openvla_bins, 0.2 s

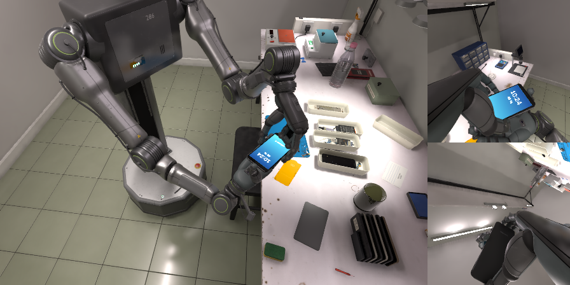R 171 29 689, 18 -62 -77, 73 -43 52, 114, tips 18 -26 139, 25 140 139, 5 140 141, -15 139 136, -33 129 118. L 174 19 690, -34 78 52, -68 -59 44, 45, tips 17 -13 148, 18 -98 149, 7 -54 75, -12 -51 67, -26 -50 60. Camera 1658, -1 -64 -77

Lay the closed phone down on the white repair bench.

128 128 128 128 128 128 255 125 124 126 128 132 125 128 132 124 128 132 125 128 131 125 128 128 128 128 128 128 68 128 128 128 128 128 128 128 128 128 128 128 128 128 128 128
